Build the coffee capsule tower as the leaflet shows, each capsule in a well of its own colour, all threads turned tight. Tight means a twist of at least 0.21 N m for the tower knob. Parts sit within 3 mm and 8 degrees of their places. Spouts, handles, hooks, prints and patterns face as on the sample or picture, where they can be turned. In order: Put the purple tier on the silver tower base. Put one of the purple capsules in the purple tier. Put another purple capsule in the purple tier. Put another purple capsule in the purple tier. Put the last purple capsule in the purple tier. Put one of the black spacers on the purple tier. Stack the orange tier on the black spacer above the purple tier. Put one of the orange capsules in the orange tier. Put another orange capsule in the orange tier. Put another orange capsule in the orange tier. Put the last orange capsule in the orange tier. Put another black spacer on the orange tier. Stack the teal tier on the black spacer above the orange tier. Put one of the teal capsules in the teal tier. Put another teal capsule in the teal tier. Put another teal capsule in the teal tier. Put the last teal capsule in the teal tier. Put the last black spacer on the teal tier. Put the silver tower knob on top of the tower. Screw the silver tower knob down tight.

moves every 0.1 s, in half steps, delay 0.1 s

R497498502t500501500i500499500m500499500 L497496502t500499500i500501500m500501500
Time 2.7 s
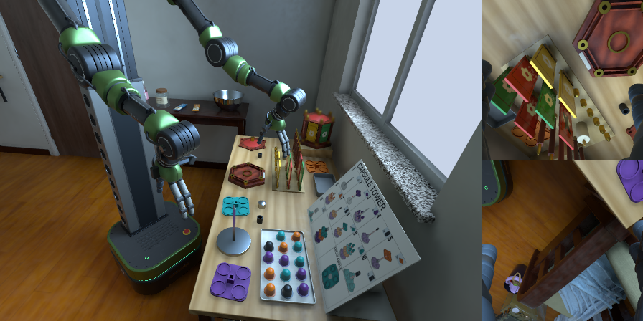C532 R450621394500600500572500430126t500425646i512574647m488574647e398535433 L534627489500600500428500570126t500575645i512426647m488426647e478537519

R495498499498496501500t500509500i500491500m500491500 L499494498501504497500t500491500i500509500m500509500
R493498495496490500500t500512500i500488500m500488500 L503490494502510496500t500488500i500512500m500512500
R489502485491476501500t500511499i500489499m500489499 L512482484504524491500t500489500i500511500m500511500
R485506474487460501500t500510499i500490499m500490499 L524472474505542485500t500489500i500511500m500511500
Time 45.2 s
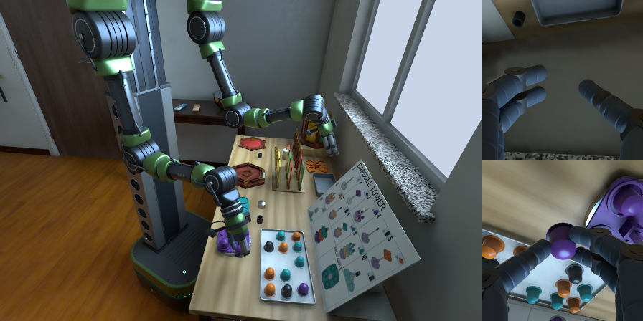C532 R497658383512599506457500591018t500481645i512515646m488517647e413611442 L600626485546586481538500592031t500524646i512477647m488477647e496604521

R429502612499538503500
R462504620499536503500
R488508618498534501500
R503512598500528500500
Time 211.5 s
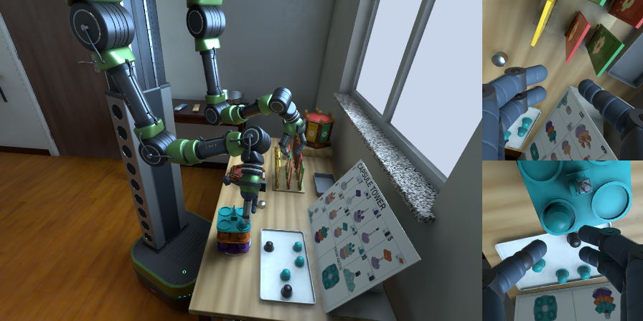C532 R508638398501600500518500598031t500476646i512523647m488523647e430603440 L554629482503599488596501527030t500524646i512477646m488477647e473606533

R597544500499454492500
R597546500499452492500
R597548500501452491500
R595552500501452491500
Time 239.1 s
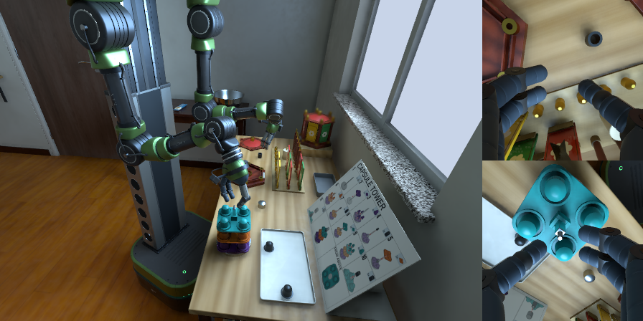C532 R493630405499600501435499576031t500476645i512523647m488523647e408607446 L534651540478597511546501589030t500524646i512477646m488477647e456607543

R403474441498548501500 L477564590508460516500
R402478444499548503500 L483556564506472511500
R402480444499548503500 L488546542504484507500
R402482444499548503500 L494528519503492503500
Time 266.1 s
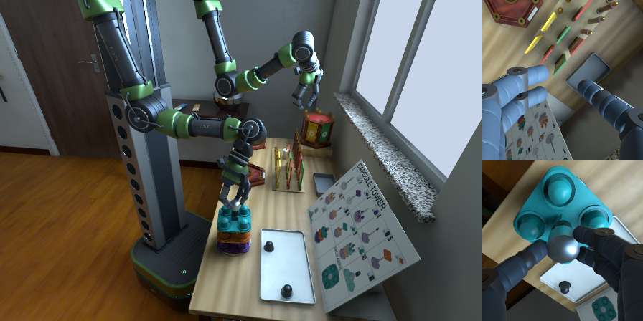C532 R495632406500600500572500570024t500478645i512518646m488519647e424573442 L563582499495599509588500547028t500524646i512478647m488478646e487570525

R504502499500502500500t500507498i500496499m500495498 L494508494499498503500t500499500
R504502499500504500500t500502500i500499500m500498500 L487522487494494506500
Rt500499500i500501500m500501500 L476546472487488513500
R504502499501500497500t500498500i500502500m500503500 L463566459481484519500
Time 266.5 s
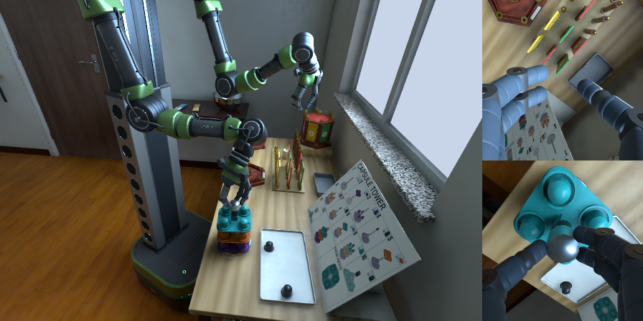C532 R495632406500600500573500569025t500477646i512519647m488519647e425572442 L562584497493600507587502549028t500523646i512478647m488478646e487570525

R501500497504488494500t500498499i500503499m500505500 L453584446475478525500
R497498499510472491500t500497500i500504500m500505500 L442594439470474529500
R492498496518454486500t500496500i500506500m500506500 L434596433466470530500
R492498494524442484500t500497500 L427594431464466531500
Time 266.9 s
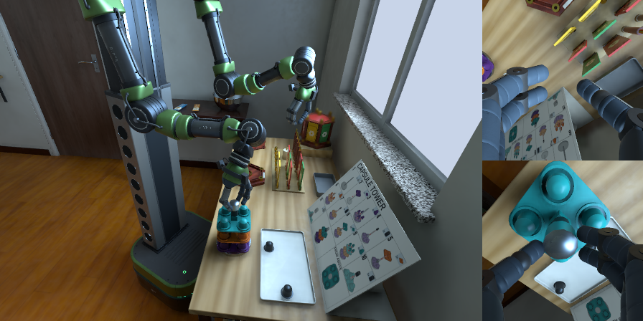C532 R496633405503600503566496575033t500473646i512523646m488524647e424573442 L555598488479597491579522558027t500523646i512478647m488478646e485571526

R491502492530434482500t500499500 L421588427463462533500
R496504493532430483500m500501500 L418582424463460533500
R498504492535428486500i500501500 L414578423461460534500
R502504493534430489500 L411576422458460533500
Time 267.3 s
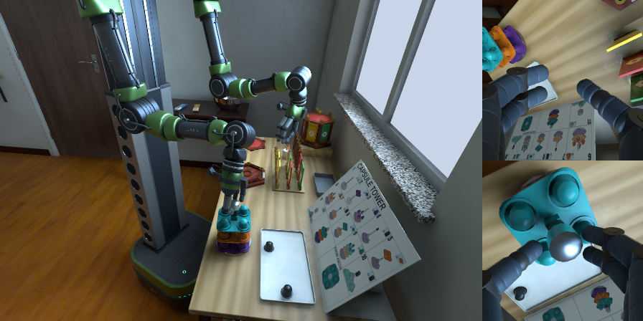C532 R495633405508597523534476591038t500471646i512526647m488527647e417574442 L542613475467588466559547565027t500523646i512478647m488478646e480573529

R502504493531440492500 L409576422455458530500
R501502496523454494500 L409576422454458528500
R499500498514470498500 L410574424453458524500
L407574423451458523500
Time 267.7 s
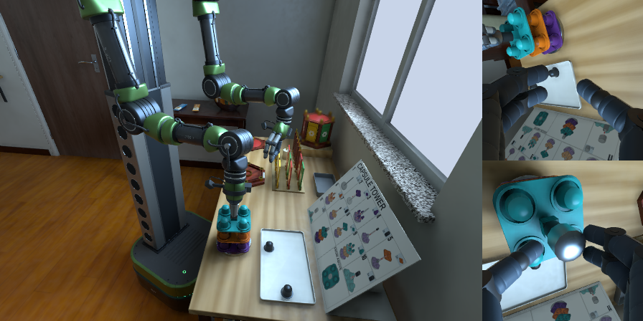C532 R496634404501592540502460592039t500471646i512528647m488527647e419574440 L527625461464570439535571561027t500523646i512478647m488478646e472575535

L407576421449458519500
Ri500498500 L407576421449458517500
L407576421447458513500
Ri500499500 L409574421447458511500
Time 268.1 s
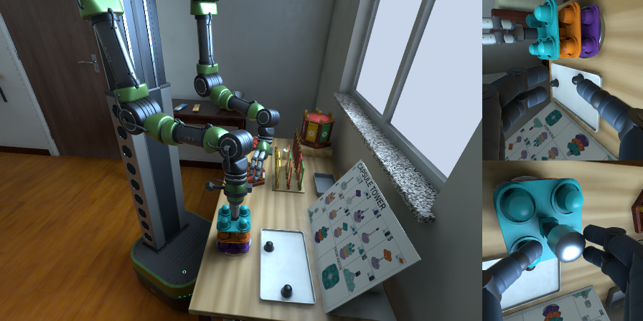C532 R495634404499591542498458591039t500471646i512528647m488527647e420573439 L512637447475546415513589544027t500523646i512478647m488478646e462575542

L414570423450460508500
L424562430457464504500
L444548445469474502500
Ri500499499 L465530459481484500500
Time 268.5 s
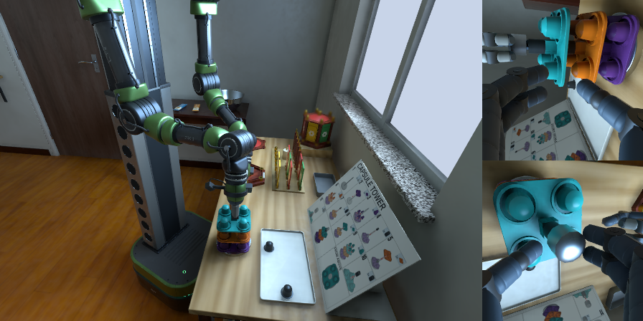C532 R495634404499591542498458591039t500471646i512528647m488527647e420573439 L499648434493520402501598520027t500523646i512478647m488478646e459575545

Ri500498499 L483514474
hold
L496500495
hold
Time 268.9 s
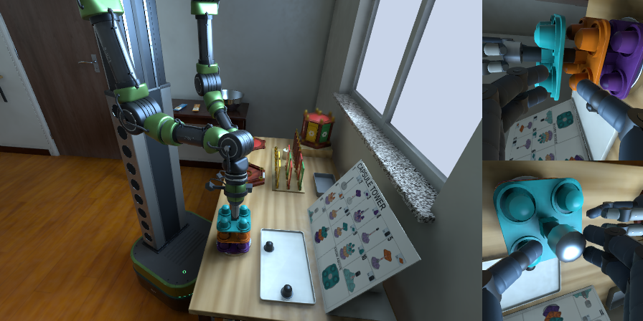C532 R495634404499591542498458591039t500471646i512528646m488527647e420573439 L496650430498515401500599515027t500523646i512478647m488478646e461575543

hold
hold
Rt500505500i500500501m500495500
Ri500501500
Rt500505500m500495500
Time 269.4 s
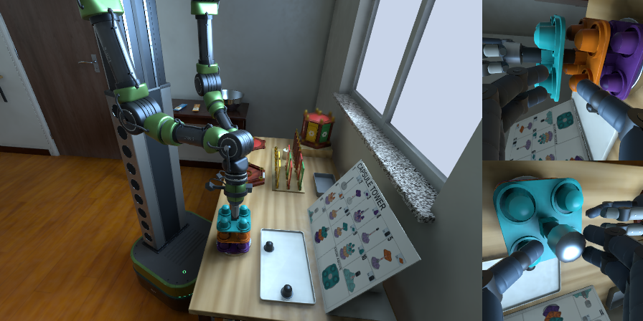C532 R495634404499591542498458591036t500474646i512528647m488525647e420573439 L496650430498515401500599515027t500523646i512478647m488478646e461575543

Rt500505500m500500499
Rt500505500
Rt500505500
Rt500501500i500499500m500499500
Rt500504498i500496499m500495499
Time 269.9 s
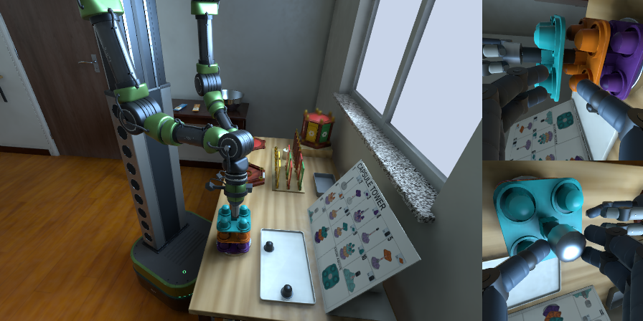C532 R496634404499591542498458591030t500480646i512529647m488525646e420573439 L496650429498515401500599515027t500523646i512478647m488478646e461575543

R497498503502512499500t500505498i500495499m500494499
R494500502502534499500t500505498i500495499m500494499
R492500502502568499500t500505498i500495499
R491500503500602500500
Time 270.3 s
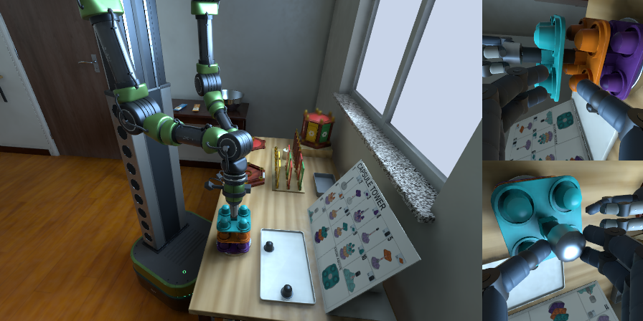C532 R495634404504591542508458590028t500480645i512527646m488523646e419573439 L496651429498515401500599515027t500523646i512478647m488478646e461575543

R489500506500626500500
R490500508500638500500t500506498
R490500509500642500500t500508498m500496499
R494500513502644499500t500509498i500495499
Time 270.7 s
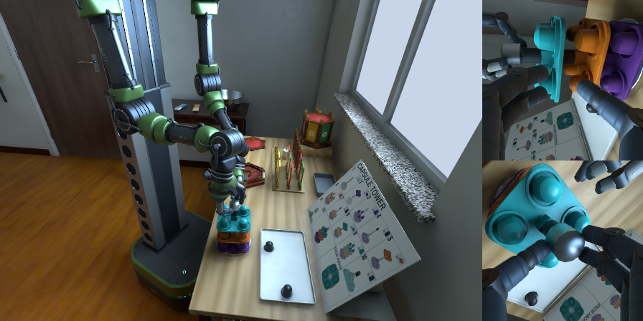C532 R494634404530591530563458565028t500480645i512527646m488522646e414574442 L496650429498515401500599515027t500523646i512478647m488478646e461575543

R496500514502644499500m500496499
R501500515502646499500
R502500514502646499500
R506500513502646499500
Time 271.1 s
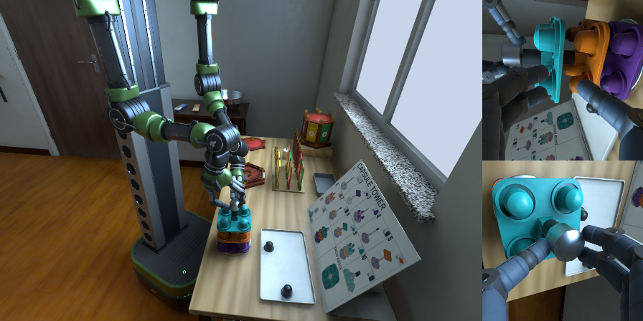C532 R494634405543590498590457498027t500480645i512526646m488521646e409575445 L496650429498515401500599515027t500523646i512478647m488478646e461575543

R508500512502644499500
R512500511502644499500
R513502508501644497500
R515502506501646497500
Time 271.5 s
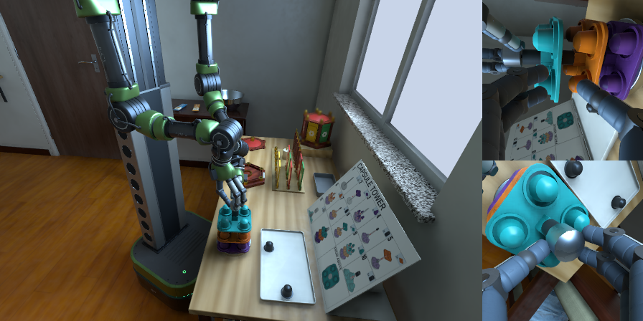C532 R494634406527591467560458433027t500480645i512526646m488521646e409575445 L496650430498515401500599515027t500523646i512478647m488478646e461575543

R514502504501646497500
R515502499501646497500
R516502497499646496500
R515502495499646496500
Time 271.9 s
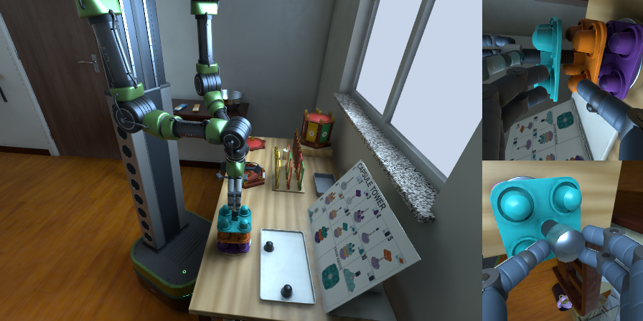C532 R495634407495591458492458410027t500480645i512527646m488521646e414574444 L496650430498515401500599515027t500523646i512478647m488478646e461575543

R513502494499646496500
R510502491499646496500
R509502489499646498500
R506502487499646498500
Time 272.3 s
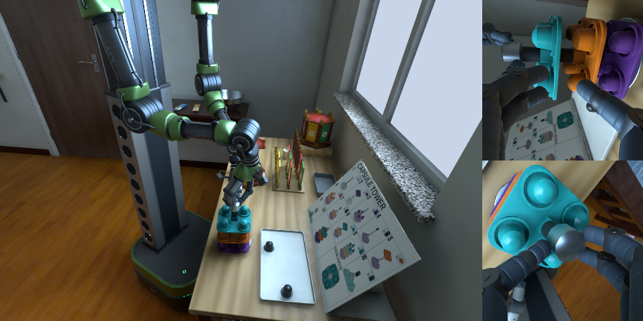C532 R496634407466590475428457445027t500480645i512527646m488522646e421573442 L496650430498515401500599515027t500523646i512478647m488478646e461575543

R504502486497632499500
R502500487497610499500
R501500489497578499500
R499500492497544499500
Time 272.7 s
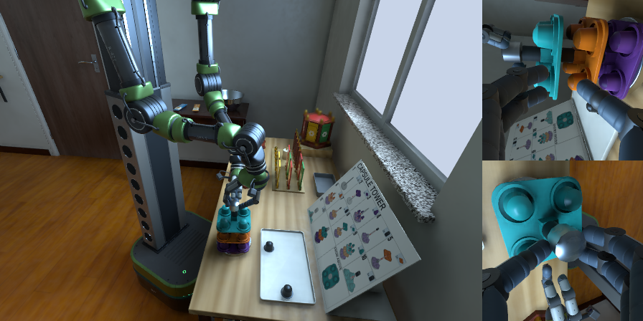C532 R497634406458591504410458506027t500481645i512527646m488522646e424572439 L496650430498515401500599515027t500523646i512478647m488478646e461575543

hold
Rt500507498i500493499
hold
hold
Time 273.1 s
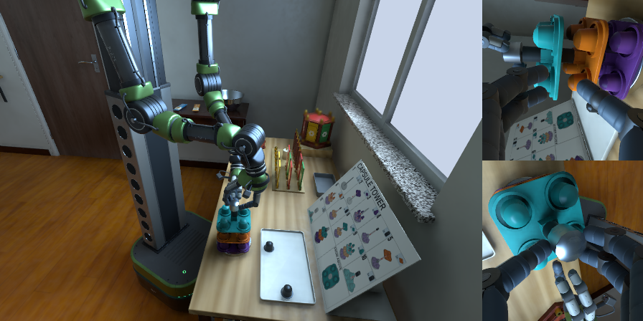C532 R497634406459591509411458519027t500481645i512528647m488522646e425572439 L496650430498515401500599515027t500523646i512478647m488478646e461575543

R496500495500502500500t500505499i500494499m500496499
R496500495500504500500t500502500i500498500m500499500
Rt500499500i500501500m500501500
R496500495498498501500t500498500i500502500m500502500
R497500497498474501500t500497500i500504500m500503500
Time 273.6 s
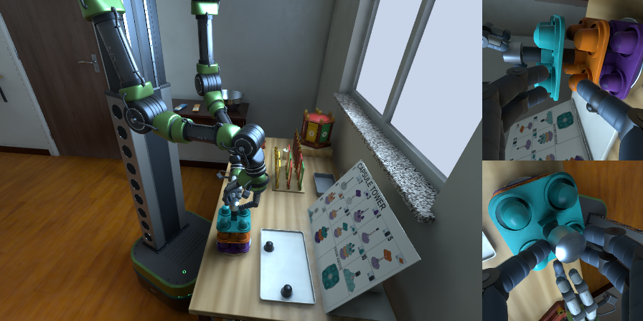C532 R497634406459591510412458520030t500479646i512528647m488525647e425572439 L496650430498515401500599515027t500523646i512478647m488478646e461575543

R498498501498446501500t500497500i500503500
R498498507500410500500i500499500
R497498511500384500500i500496499m500501499
R496500512500366500500i500496500m500500499
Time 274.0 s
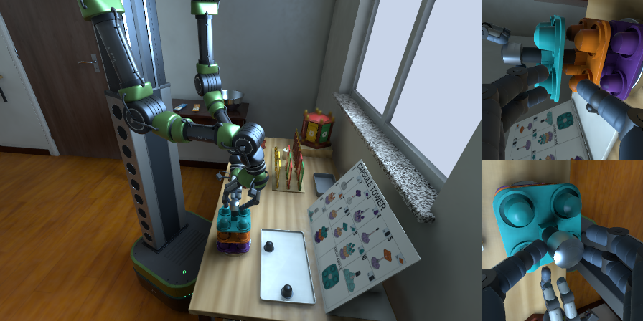C532 R496634405458591495410458491036t500476646i512530647m488527647e424572439 L496651429498515401500599515027t500523646i512478647m488478646e461575543

R495500510500358500500i500498500
R494500508500356500500t500501499m500499500
R492500507500356500500
R490500508503354501500
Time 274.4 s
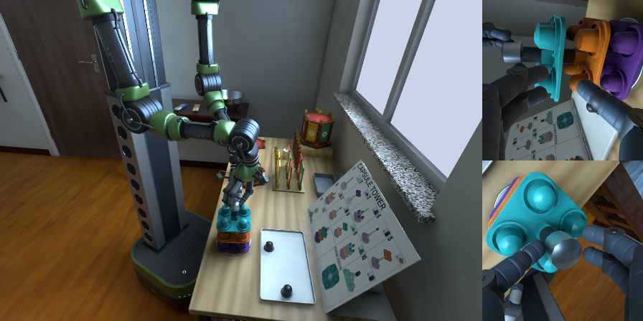C532 R496634406474590466443457430035t500475645i512527647m488527646e420574442 L496650430498515401500599515027t500523646i512478647m488478646e461575543

R489498504501354502500
R488498502501354502500t500503499
R489500499500356500500
R488500496500356500500
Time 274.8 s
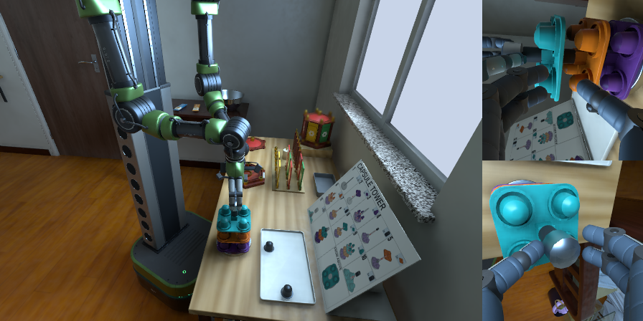C532 R495634407507590458514457411035t500474645i512527647m488526646e414575444 L496650430498515401500599515027t500523646i512478647m488478646e461575543

R489500493501356502500t500504499
R491500490501356502500
R492500490499356503500t500504500
R496498489498354501500t500505500
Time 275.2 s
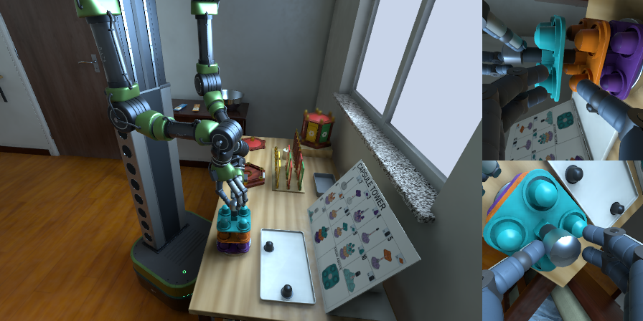C532 R494634406535591476575457449035t500475645i512527647m488526646e409575445 L496650430498515401500599515027t500523646i512478647m488478646e461575543

R498498488498354501500
R500498487498354501500
R502498487498356501500
R506498485497354499500
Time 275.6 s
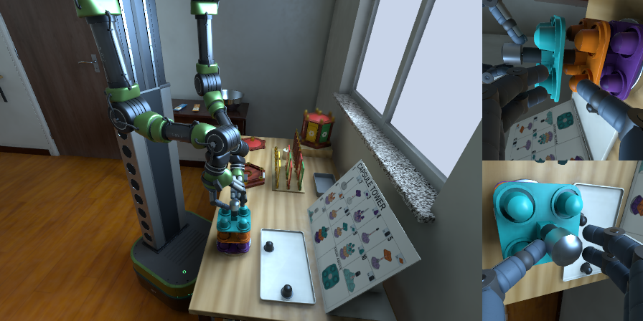C532 R494634406541590510588457520034t500476645i512527647m488526646e410575444 L496650429498515401500599515027t500523646i512478647m488478646e461575543

R508498487497354499500
R509498489497354499500
R510498491496358499500t500503499
R510498492497378499500
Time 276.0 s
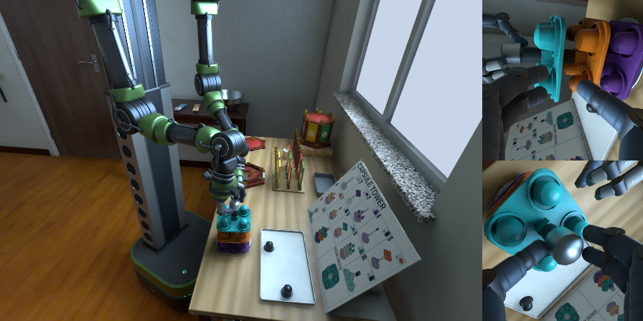C532 R494634405521590538545457578033t500477645i512527647m488526646e415574441 L496651429498515401500599515027t500523646i512478647m488478646e461575543

R509498497497404499500t500502499
R506498498497440499500
R500498500497468499500t500499500
R500498500t500498501
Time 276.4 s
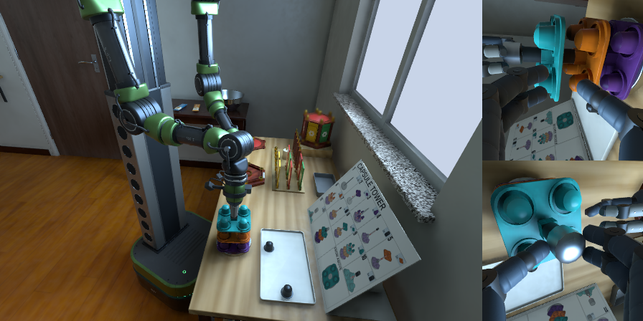C532 R495634404500591542501458591031t500479644i512527647m488526646e420573439 L496651429498515401500599515027t500523646i512478647m488478646e461575543

hold
Rt500498500
Rt500499500
hold
Rt500503501m500497501
Rt500504501m500496501
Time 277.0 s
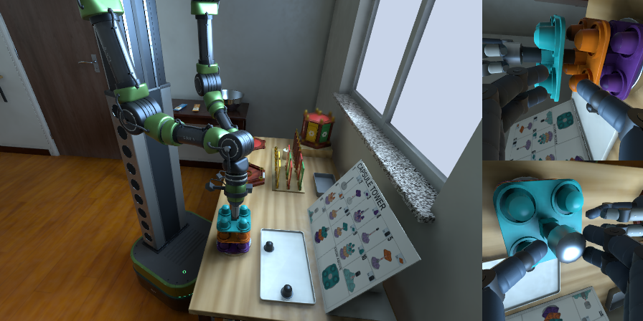C532 R495634404499591542498458591033t500476645i512528647m488526646e420573439 L496651430498515401500599515027t500523646i512478647m488478646e461575543

Rt500504500m500495500
Rt500506500m500499500
Rt500502499i500498499m500497499
Rt500505498i500495499m500495498
Rt500508497i500493499m500492498
Rt500508497i500492499m500491498
R498498501500504500500t500507498i500494499m500493498
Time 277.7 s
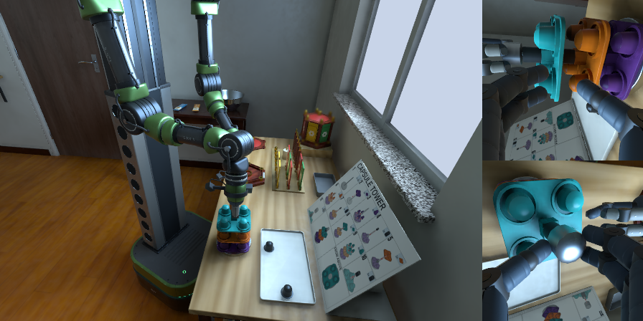C532 R495634404499591542498458591027t500481645i512526647m488523647e420573439 L496650430498515401500599515027t500523646i512478647m488478646e461575543

R496498501500524500500t500505499i500496499m500495499
R494498500500550500500
R492500502502584499500t500505498
R491500505502614499500
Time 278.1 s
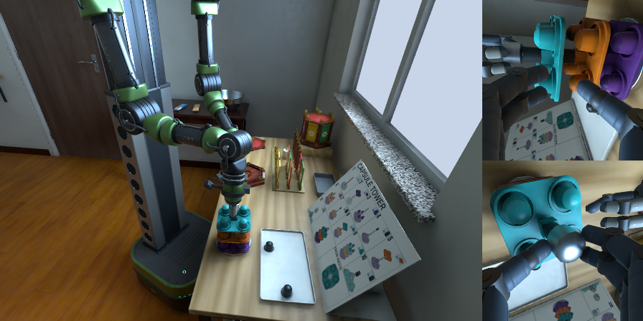C532 R495634404506591541513458590027t500481646i512526647m488523647e419573439 L496651429498515401500599515027t500523646i512478647m488478646e461575543

R490500508500632500500
R490500508500642500500t500507498i500495499m500495499
R493500511500644500500t500509497
R496500512500646500500i500494498
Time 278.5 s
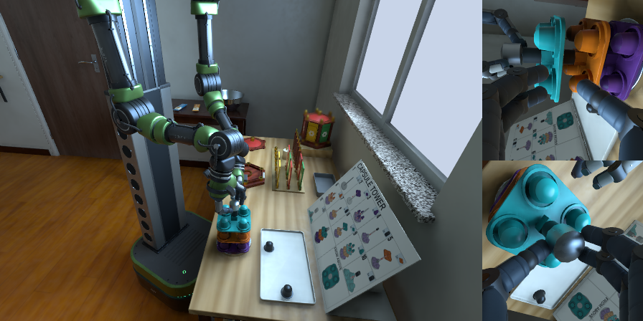C532 R494634404533591527569458558026t500480645i512526647m488521647e414574442 L496650429498515401500599515027t500523646i512478647m488478646e461575543

R498500513500646500500
R500500513502646499500m500497499
R502500514502644499500
R506500513502644499500
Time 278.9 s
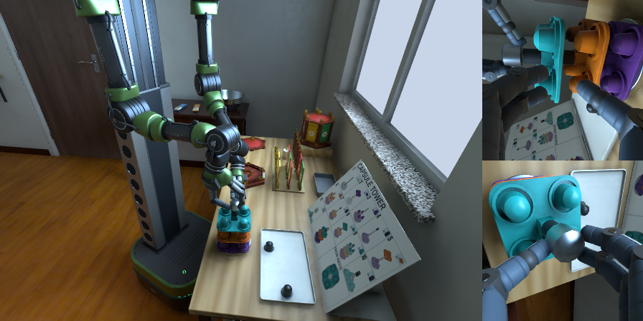C532 R494634405542591494590458489026t500480645i512525646m488520646e409575445 L496650429498515401500599515027t500523646i512478647m488478646e461575543

R508500512501644497500
R511500509501646497500
R513500508501646497500
R515500506501646497500
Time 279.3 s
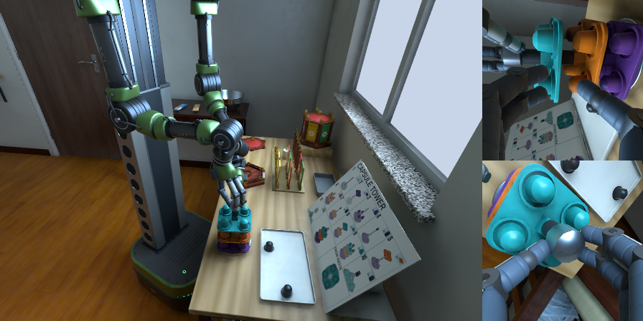C532 R494634406524590465553457427026t500481645i512526646m488521647e410575445 L496650430498515401500599515027t500523646i512478647m488478646e461575543

R516500503501646497500
R515500499501646496500
R514500498499646496500
R513502496499646496500
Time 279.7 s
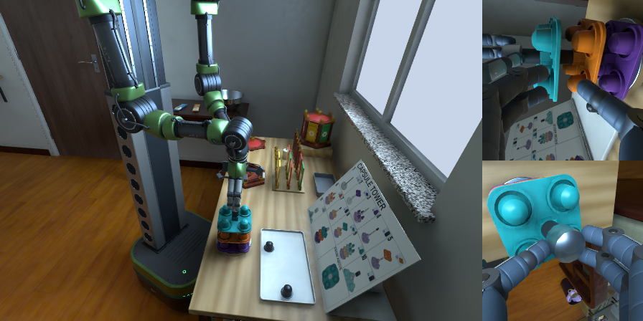C532 R495634407491590458482457411026t500481645i512526646m488521647e415574444 L496650430498515401500599515027t500523646i512478647m488478646e461575543

R512500492499646496500
R510500491499646496500
R506502487499646498500
R506500487499642498500
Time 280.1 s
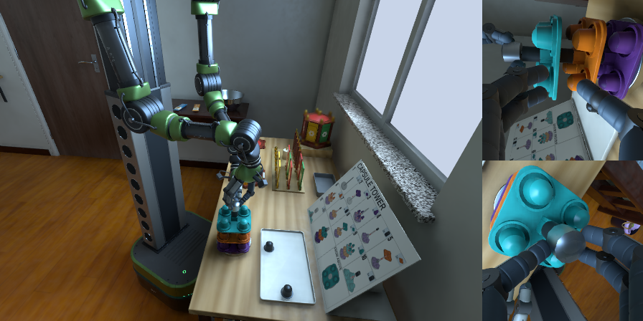C532 R496634407463590478423457453026t500481644i512526646m488521647e421573441 L496650430498515401500599515027t500523646i512478647m488478646e461575543

R504500488497622499500
R503500489497596499500
R499500492497560499500
hold
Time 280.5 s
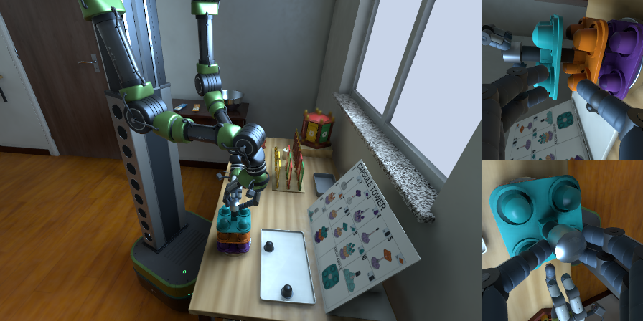C532 R497634406458590506410457511026t500482644i512527646m488522647e425572439 L496650430498515401500599515027t500523646i512478647m488478646e461575543

R498500494t500507498i500492498m500495498
hold
hold
R498498494498502501500t500505499i500494499m500496499
R498498494498504501500t500502500i500498500m500499500
